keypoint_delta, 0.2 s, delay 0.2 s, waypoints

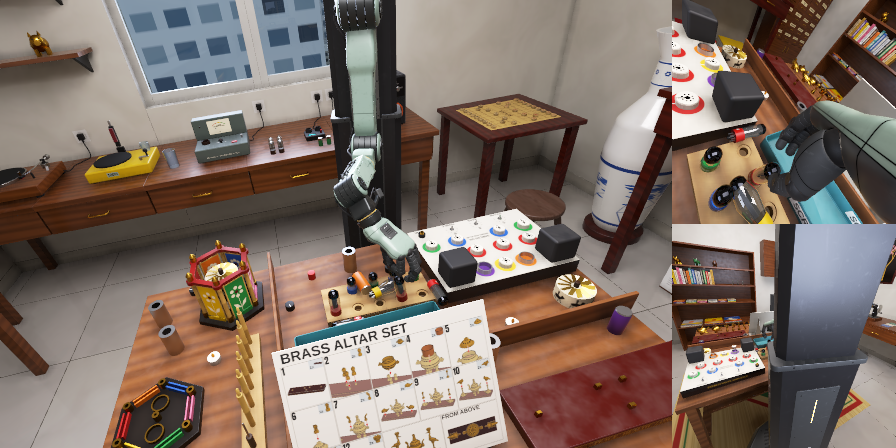R 106 683 747, 6 100 1, 74 -3 -68, 39, tips 19 27 149, 31 84 150, 8 86 150, -13 48 79. Base. Camera 818, -6 56 82, 99 10 0

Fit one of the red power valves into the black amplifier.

R485529500527499502510495502t500502500i500500500m500497499r500500500
